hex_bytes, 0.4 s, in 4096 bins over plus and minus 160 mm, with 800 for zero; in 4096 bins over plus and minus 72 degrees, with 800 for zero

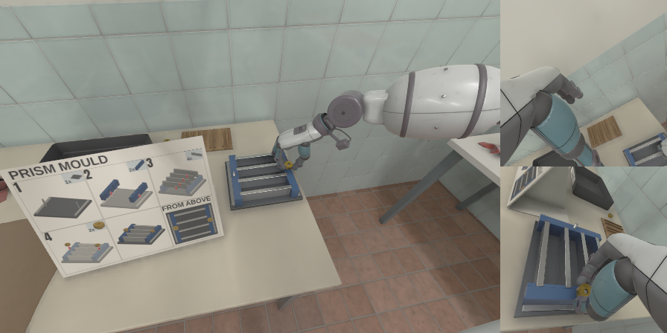R 131 502 448, 0 100 -1, -96 1 27, 20, tips 20 35 153, 30 75 154, 6 75 154. L -36 -12 464, 0 100 0, 20 0 -98, 119, tips 22 14 152, 30 -130 154, 6 -130 154. Base. Head -11 49. Camera 577, 0 75 66, 100 0 0

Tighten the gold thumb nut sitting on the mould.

8038078007FB804A7AF5C800800800800800800800800800800800800800800800000800800800800800800800800800804800800800800
